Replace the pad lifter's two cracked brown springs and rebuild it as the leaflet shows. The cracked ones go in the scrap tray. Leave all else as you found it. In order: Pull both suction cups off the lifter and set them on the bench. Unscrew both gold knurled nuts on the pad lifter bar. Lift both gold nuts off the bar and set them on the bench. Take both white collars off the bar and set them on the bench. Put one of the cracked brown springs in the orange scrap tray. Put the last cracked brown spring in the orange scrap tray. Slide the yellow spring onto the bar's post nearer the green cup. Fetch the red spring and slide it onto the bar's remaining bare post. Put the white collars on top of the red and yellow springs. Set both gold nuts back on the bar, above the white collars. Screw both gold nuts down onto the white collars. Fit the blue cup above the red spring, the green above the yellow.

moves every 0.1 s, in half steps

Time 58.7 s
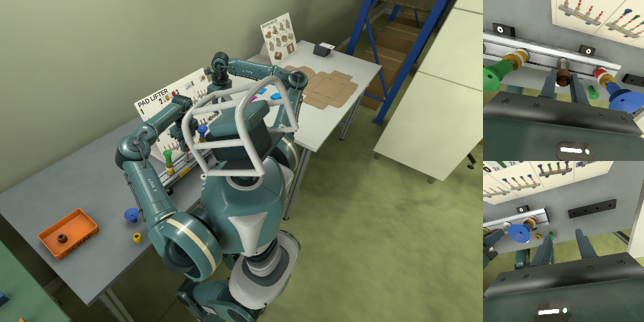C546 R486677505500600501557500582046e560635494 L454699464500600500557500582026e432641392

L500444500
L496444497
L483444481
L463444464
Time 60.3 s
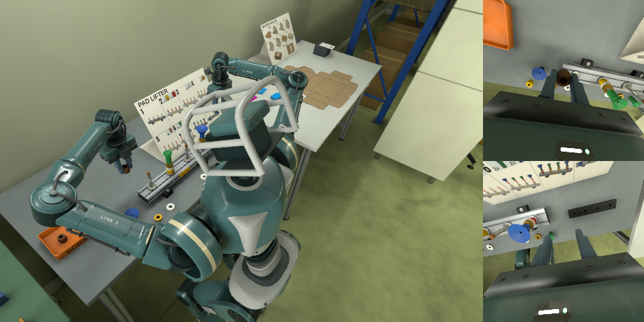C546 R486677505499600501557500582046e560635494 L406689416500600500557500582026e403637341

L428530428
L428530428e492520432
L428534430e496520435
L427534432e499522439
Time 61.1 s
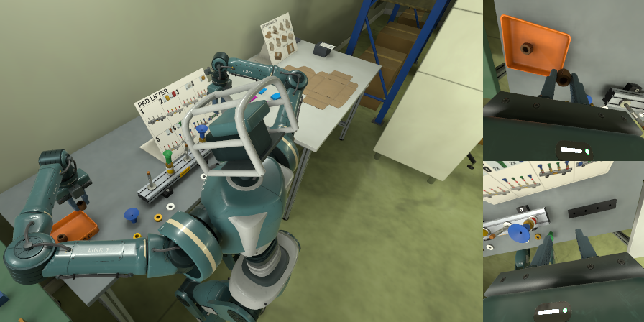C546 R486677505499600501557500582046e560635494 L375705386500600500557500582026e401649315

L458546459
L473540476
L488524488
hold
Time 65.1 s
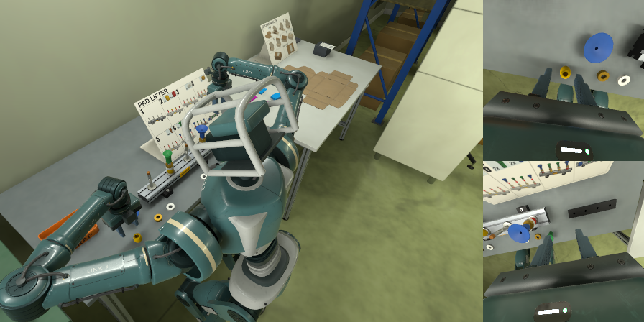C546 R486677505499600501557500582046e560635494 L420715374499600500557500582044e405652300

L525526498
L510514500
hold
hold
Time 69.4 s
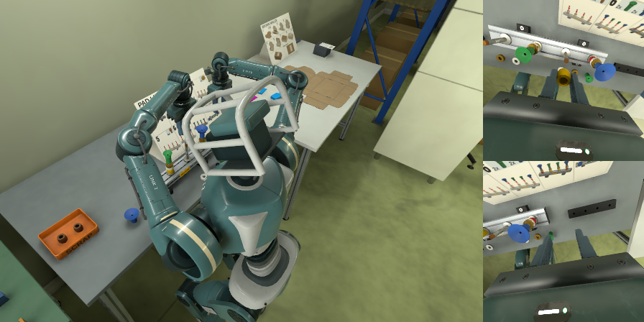C546 R487677505500600501557500582046e560635494 L455677462500600500557500582025e436632390

L499524508
L498512500
hold
hold
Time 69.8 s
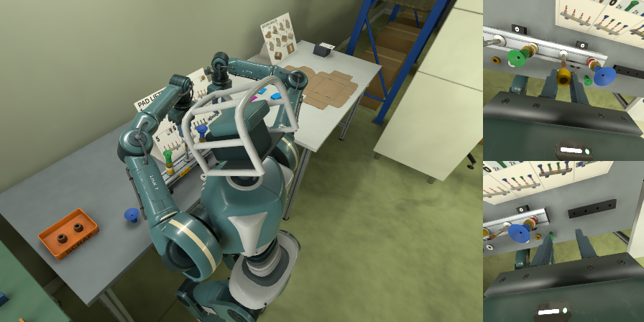C546 R486677505500600501557500582046e560635494 L455680463499600500557500582025e436634391

L500520500
L500540500
L500548500
L500546500
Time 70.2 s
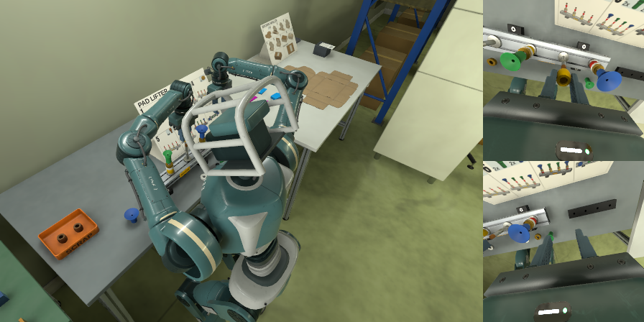C546 R486677505499600501557500582046e560635494 L455686463499600500557500582025e434637391

L500536500
L500524500
L500512500
hold
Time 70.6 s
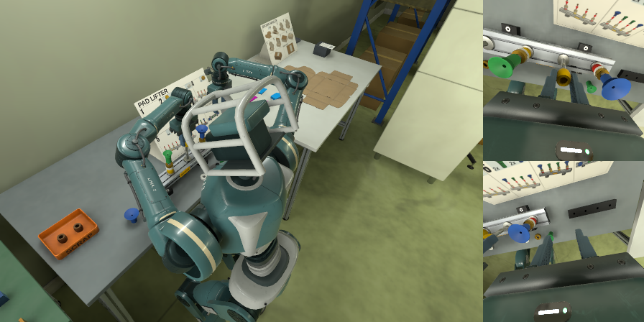C546 R486677505499600501557500582046e560635494 L455693463499600500557500582025e433639391

hold
hold
L500518500
L500536500e496510501
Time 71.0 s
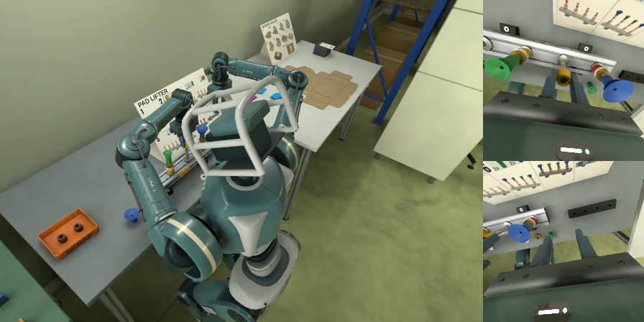C546 R486677505499600501557500582046e560635494 L455695463499600500557500582025e432640392

L500548500e496514501
L500552500
L500552500
L500550500
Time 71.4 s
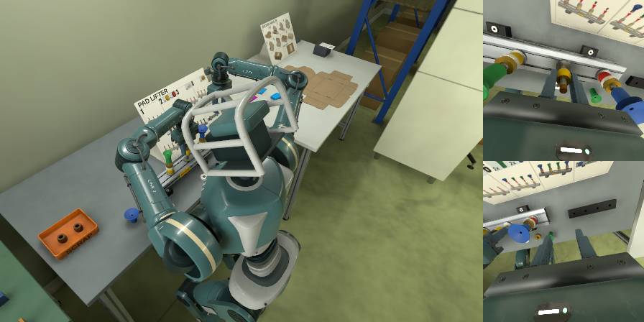C546 R486677505500600501557500582046e560635494 L455706464499600500557500582025e431644392

L500542500
L500534500
L500518500
hold
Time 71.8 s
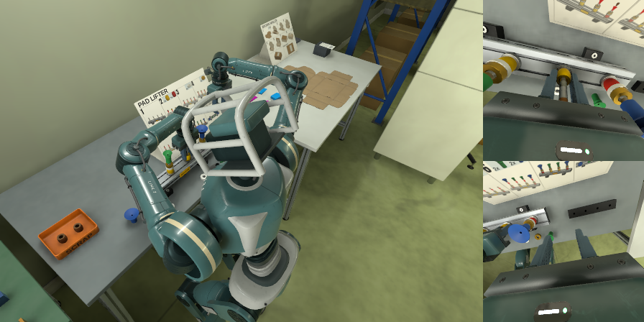C546 R486677505499600501557500582046e560635494 L455712464499600500557500582025e431647393

hold
L500502500
L500504500
L500506500
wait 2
L500506500500500500519
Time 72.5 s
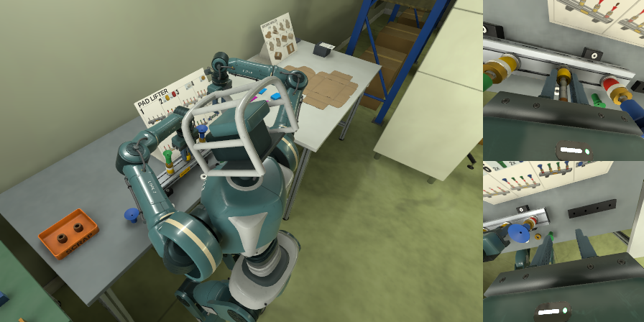C546 R486677505499600501557500582046e560635494 L455712464499600501557500582025e431648393

hold
hold
hold
hold
hold
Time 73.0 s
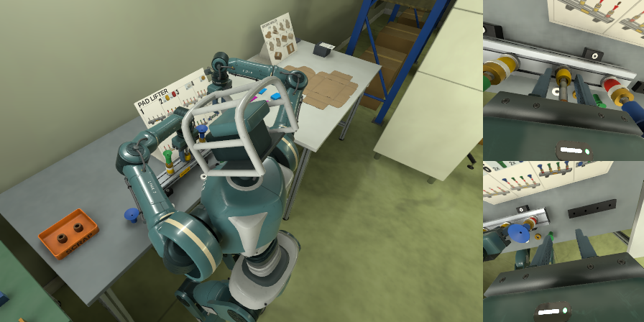C546 R486677505500600501557500582046e560635494 L455713464499600501557500582044e431648393

L500488500
L500466500
L498446500
L500436500
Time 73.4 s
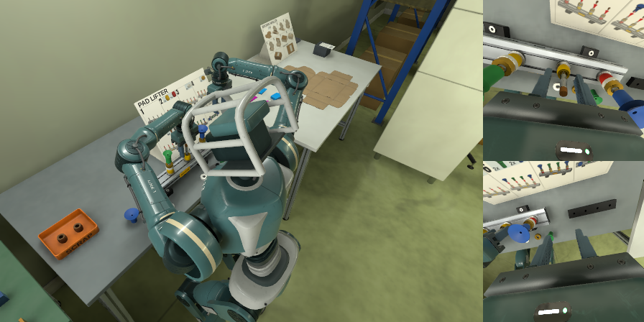C546 R486677505499600501557500582046e560635494 L454705463499600501557500582044e431645392

L500430500
L500426500
L493424491
L484422473
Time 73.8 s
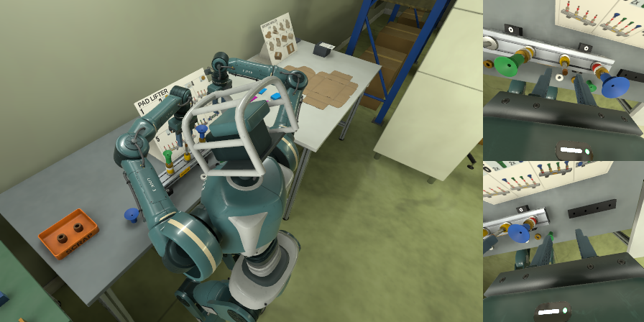C546 R487677505499600501557500582046e560635494 L454688462499600501557500582044e432638391

L471428451
L460444433
L451462422e446468427
L446472415
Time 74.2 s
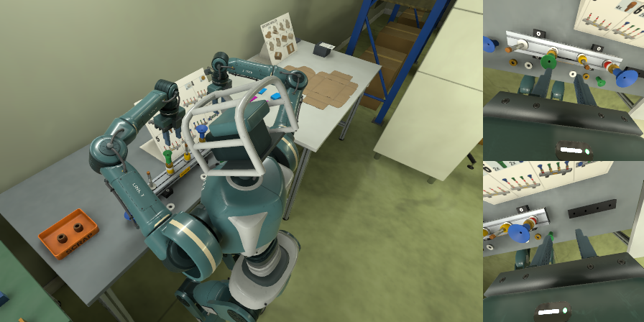C546 R486677505499600501557500582046e560635494 L444677447499600501557500582044e423630378

L447482411
L447490411
L446498415
L448504417e464504418
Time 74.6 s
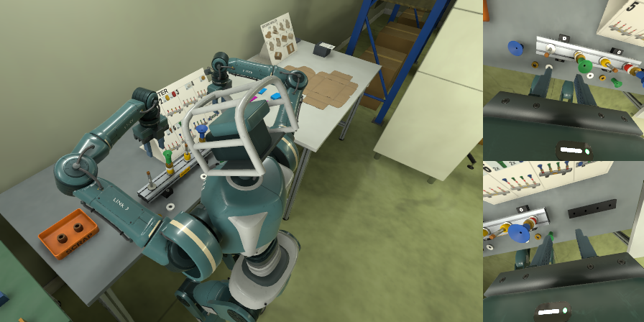C546 R486677505499600501557500582046e560635494 L433675429499600501557499582044e412629359

L456510431e472506429
L467516448e480510448
L482516469
L492508487
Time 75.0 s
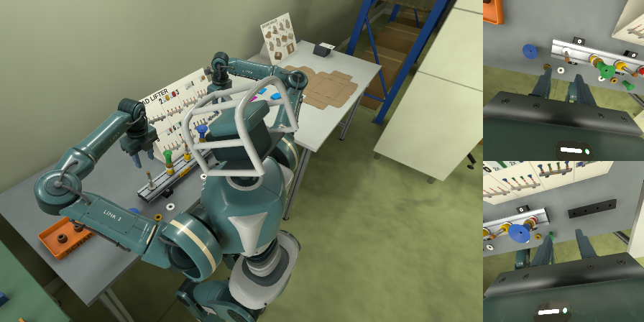C546 R486677505499600501557500582046e560635494 L427678419499600501557499582044e407630347

L498502498
hold
hold
B500500498
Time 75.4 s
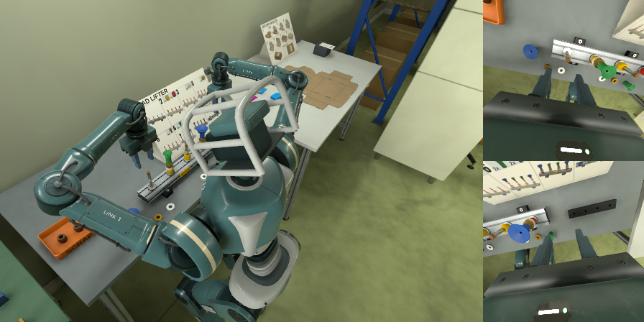C546 R487677505499600501557500582046e560635494 L427678419499600501557500582044e407631346

B501499493
B502498485
B504496477
B506495469
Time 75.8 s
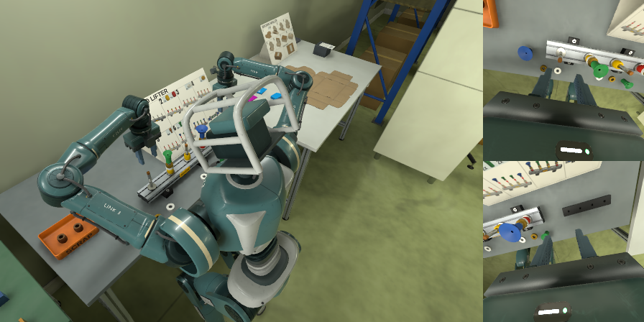C546 R493677508500600501561500579046e565635494 L429678425500600501561500579044e405631352

B507494462
B508493455
B508492449
B510491442
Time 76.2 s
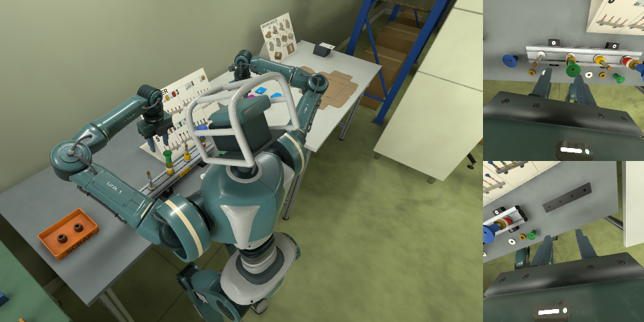C546 R512677515500600501571500570046e580635491 L437678442500600501572500569044e403631372

B511489436
B512488431
B512488427
B512488424
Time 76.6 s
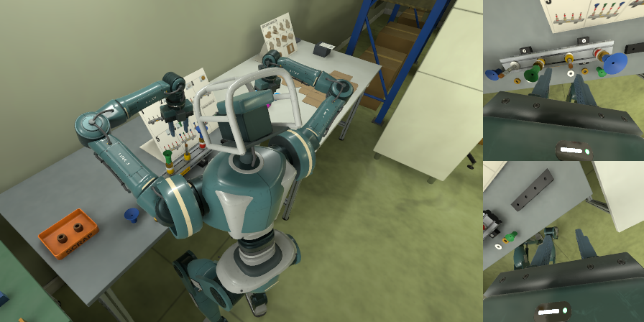C546 R541677520500600501585500553046e602635483 L452678464500600501585500553044e405631402

B513487421
B514486418
B514486416
B514486416
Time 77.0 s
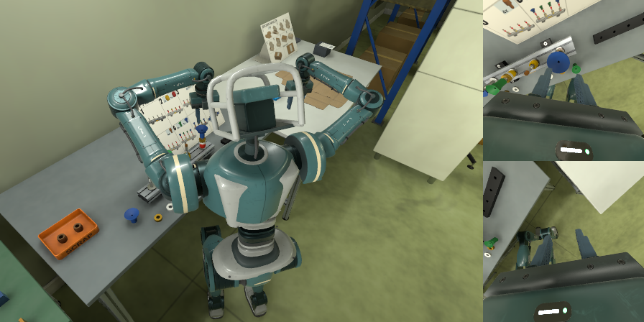C546 R576678518500600501595500531046e626635467 L476678486500600501595500530044e414631437

B513486416
B513486417
B513487419
B513488422
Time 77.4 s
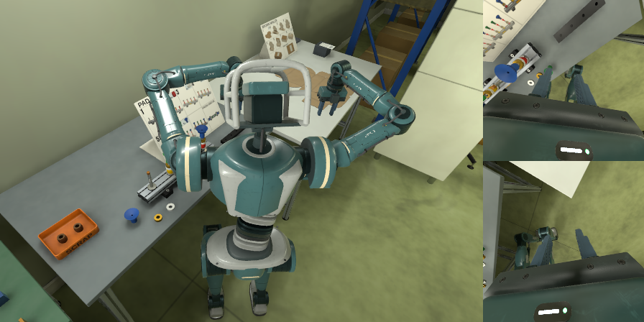C546 R610677507500600501600500506046e645635445 L505678501500600501600500506044e433631469

B513488424
B512488429
B512489432
B511490438
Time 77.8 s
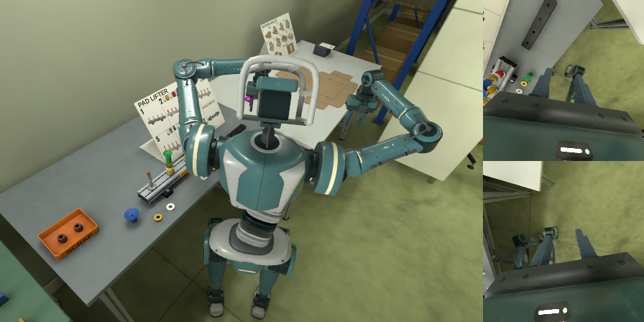C546 R633677494500600501599500487046e657635423 L529678507500600501599500487044e455631492

B510491444
B508492450
B507493456
B506494463
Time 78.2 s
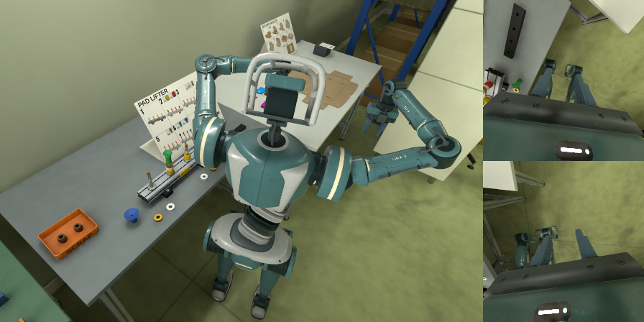C546 R651677478500600501596500471046e662635406 L550678509500600501596500470044e474631506

B505495471
B504497478
B503498487
B501499494
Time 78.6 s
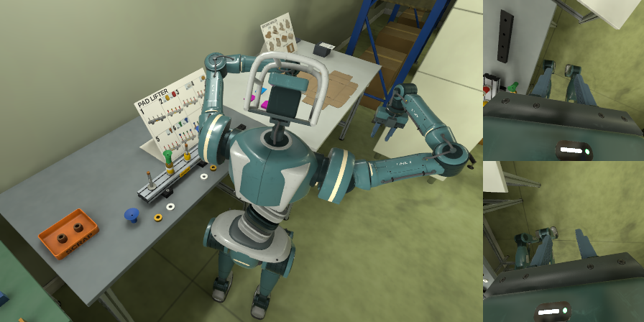C546 R656677473500600501594500465046e664635398 L558678509500600501594500465044e483631511

hold
hold
hold
hold
hold
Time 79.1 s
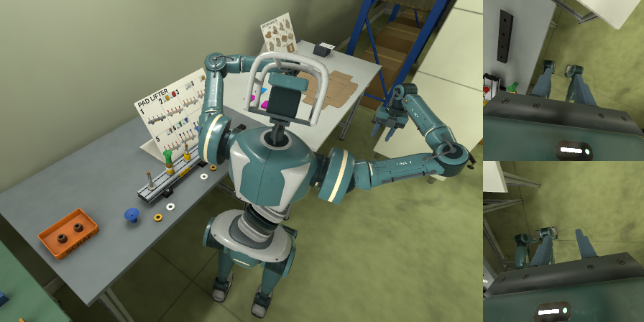C546 R656677472500600501594500465046e664635398 L558678509500600501594500465044e483631511

hold
R500494500 L500494500
R500486500e500486500 L500486500e500486500
R500474500e500472500 L500474500e500472500
R500464500e500462500 L500464500e500462500
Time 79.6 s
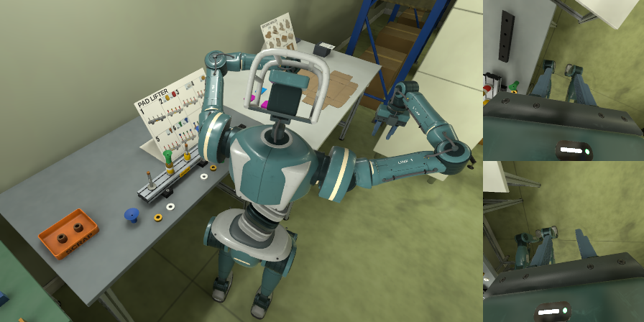C546 R656675473500600501594500465046e664632398 L558676509500600501594500465044e483627511

R500456500e500458500 L500456500e500458500
R500446500e498452502 L500446500e500454498
R500452500e498456502 L500450500e500456498
R500462500e500462500 L500460500e500460500
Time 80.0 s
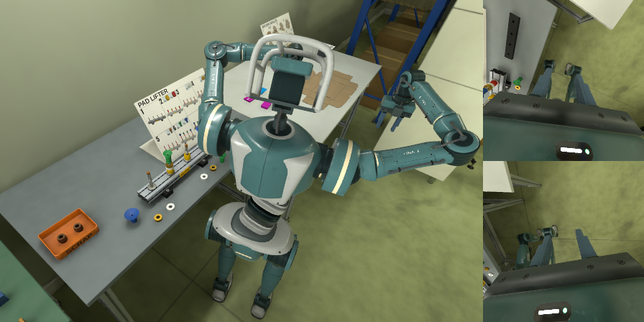C546 R656664472500600501594500465046e664622398 L558664509500600501594500465044e483618510

R500464500e502462500 L500464500e500462500
R500460500e500460500 L500460500e500460500
R500460500e500460500 L500460500e500460500
R500458500e500460500 L500460500e500460500
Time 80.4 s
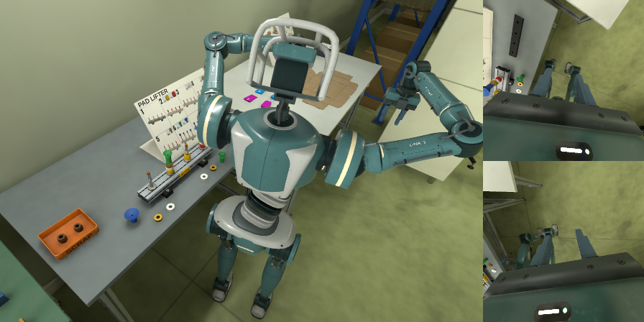C546 R656655472500600501594500465046e664614398 L558656509500600501594500465044e483609510

R500462500e500460500 L500462500e500460500
R500462500e500460500 L500462500e500462500
R500462500e500460500 L500462500e500462500
R500460500e500462500 L500462500e500462500
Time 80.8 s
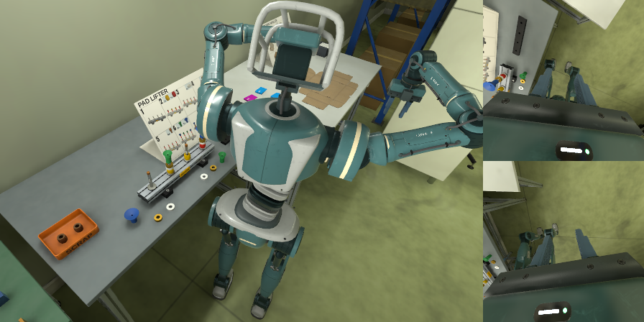C546 R656647472500600501594500465046e664605398 L558647509500600501594500465044e483601510

R500462500e500462500 L500462500e500462500
R500462500e500462500 L500462500e500462500
R500464500e500464500 L500464500e500462500
R500464500e502464500 L500464500e500462500
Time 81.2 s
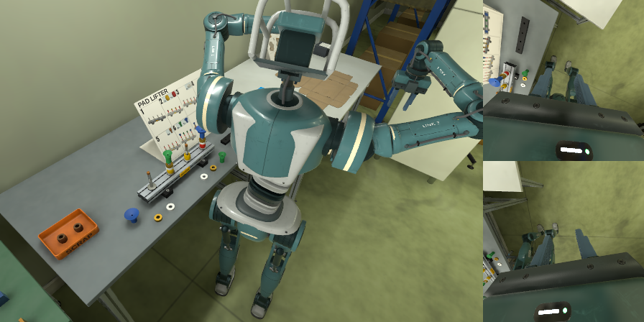C546 R656638472500600501594500465046e664597398 L558639509500600501594500465044e483593510

R500462500e500460500 L500460500e500460500
R500462500e500460500 L500462500e500462500
R500468500e502464500 L500468500e500464502
R500482500e502474498 L500482500e500474502
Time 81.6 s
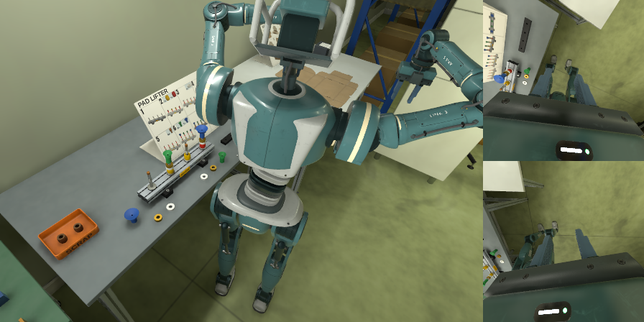C546 R656630472500600501594500465046e664588398 L558631509500600501594500465044e483584511

R500492500
R500498500 L500498500
L500498500
hold
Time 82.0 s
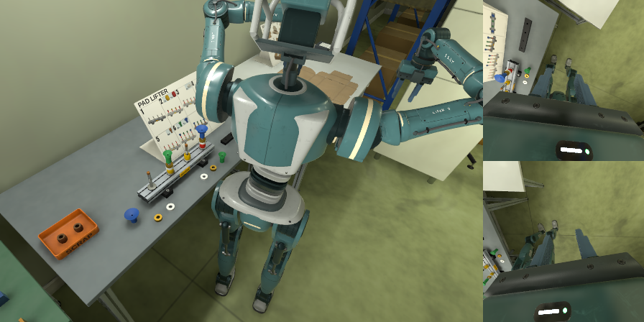C546 R656630472500600501594500465046e664587398 L558630509500600501594500465044e483583511

hold
L486506528500490500500
L469514558500480500500
L456518578500472500500
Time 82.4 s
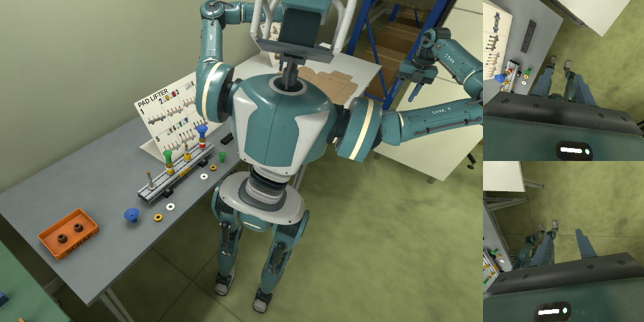C546 R656630472500600501594500465046e664587398 L554632517500600501597500474044e480585511

L448520587500468500500
L442520588500464500500
L436520585500464500500e456516499
L431520582500466500500e454512495
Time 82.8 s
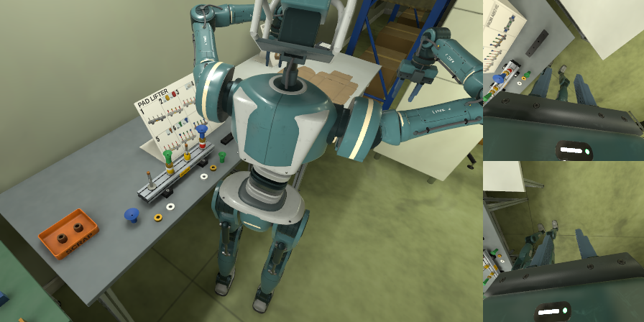C546 R656629473500600501594500465046e664587398 L540637536500600500600500500044e471589512

L427518578502466500500
L420516575502466500500
L416516570500466500500
L414516562500466500500
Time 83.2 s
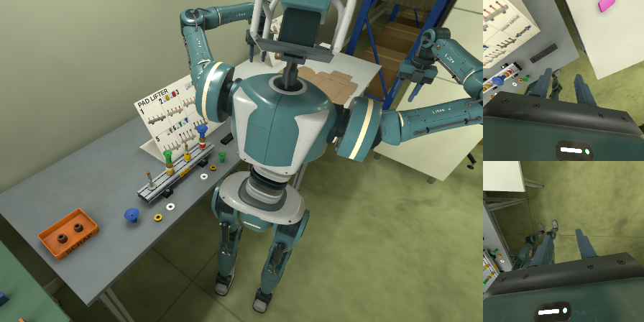C546 R656630472500600501594500465046e664587398 L523640552500600500597500526044e461593511

L408514557500464500500
L405512552500464500500
L402512546502466500500e456510483
L399512539502466500500e455506479
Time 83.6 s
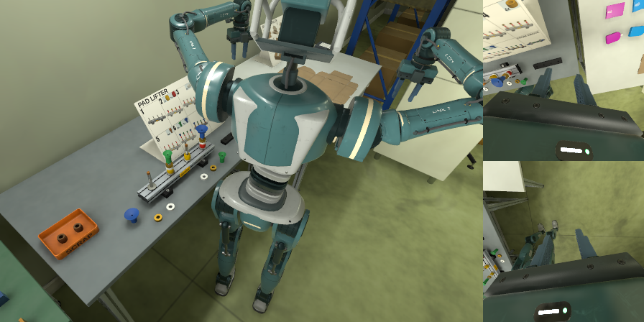C546 R656630473500600501594500465046e664587398 L505643561501600500588499547044e452596508

L396512533500466500500
L395510526500466500500
L392510520500466500500
L393508512500466500500
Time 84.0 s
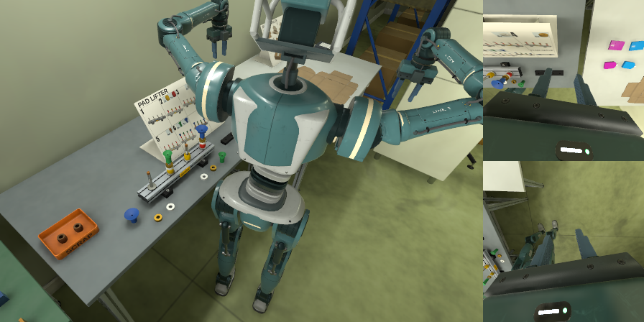C546 R656630472500600501594500465046e664587398 L479646568501600500571499571044e442599503

L392508508500466502500
L391508501500466502500
L391508496500466500500
L393506488500466500500
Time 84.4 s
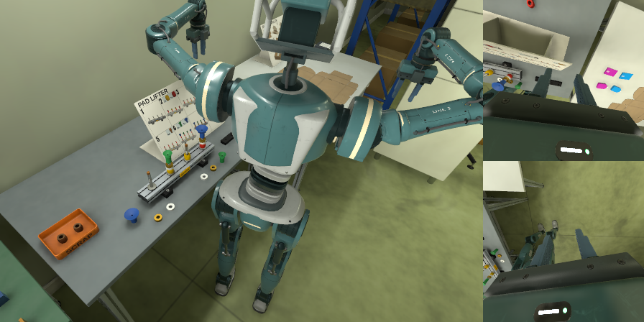C546 R656630472500600501594500465046e664587398 L455647567501600500550499586044e433603497

L394504482500466500500
L394504476500464500500e462510460
L395506472500464502500e465510462
L396508466500466502500e466516460
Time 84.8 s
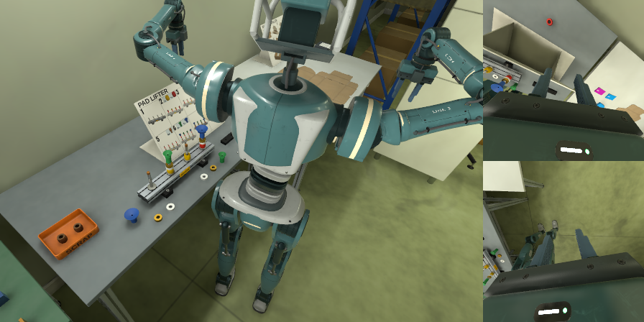C546 R656630472500600501594500465046e664587398 L432649562501600500526500597044e425605489

L399512462500466500500
L405524459500466500500
L413540460500466500500
L432566467500466500500
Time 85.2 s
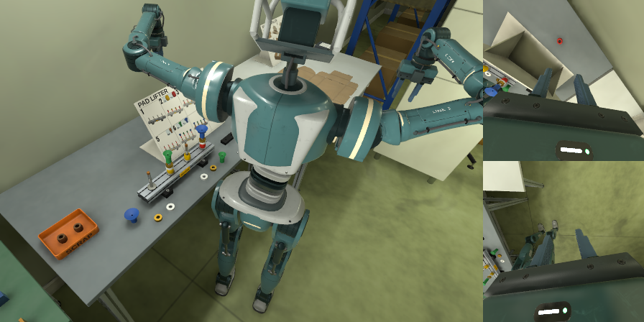C546 R656630472500600501594500465046e664587398 L412655553501600501500499600044e418611480

L455590477500466500500
L476602488500466500500
L489606494500466500500
L496610497500464500500
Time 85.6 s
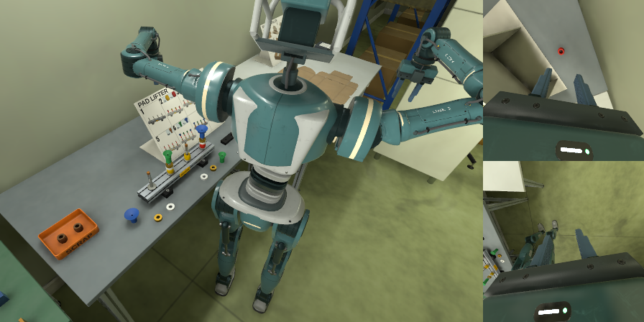C546 R656630472500600501594500465046e664587398 L407675551501600501478500597044e416615476

L500608498500468500500
L502606500500480500500
L502598502500492500500
L500580500
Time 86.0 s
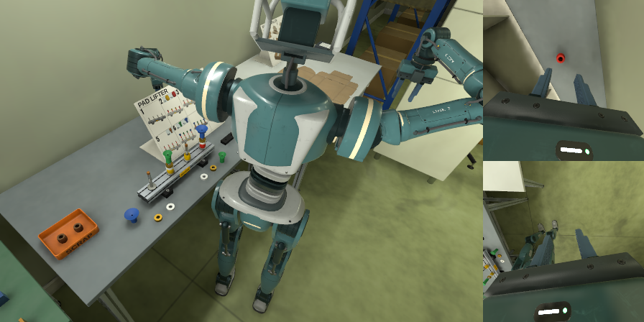C546 R656630472500600501594500465046e664587398 L407700551500600500462500593044e419617481

L500558500
L500528500
L500508500
hold
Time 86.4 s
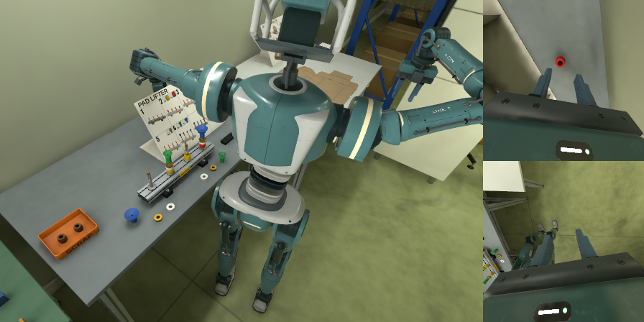C546 R656630472500600501594500465046e664587398 L407706551500600500463500593044e420619484

hold
L507528497
L511558494
L509574493
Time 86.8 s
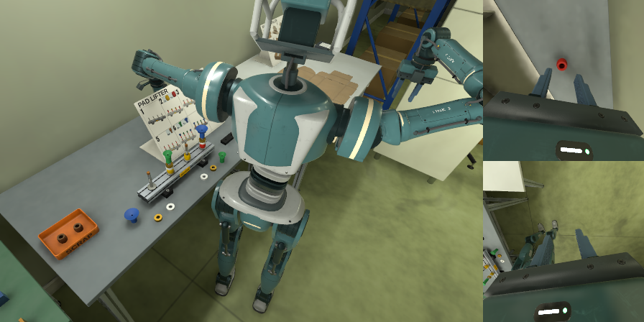C546 R656630472500600501594500465046e664587398 L408714550500600500463500593044e422621485

L507574497
L502566498
L500554498
L500530500
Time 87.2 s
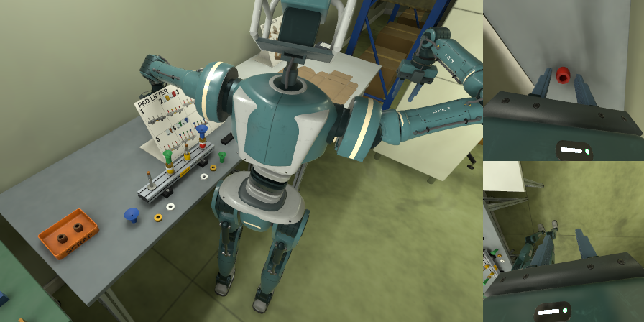C546 R656630473500600501594500465046e664587398 L409727549500600500463500593044e426627491

hold
hold
L500500500500498500460
L500500500500498500460
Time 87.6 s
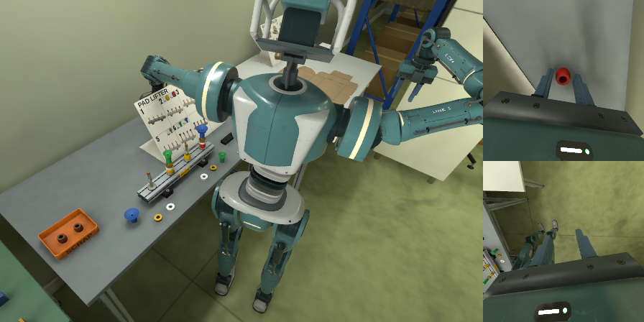C546 R656630472500600501594500465046e664587398 L409727550500600501462500593034e427628491

L500500500500500500461
hold
hold
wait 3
L500468500
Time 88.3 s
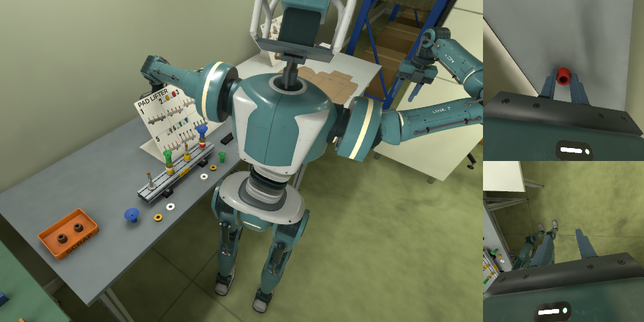C546 R656630472500600501594500465046e664587398 L409727550500600501462500593026e427628491

L500434500
L500410498
L500400498
L500394500
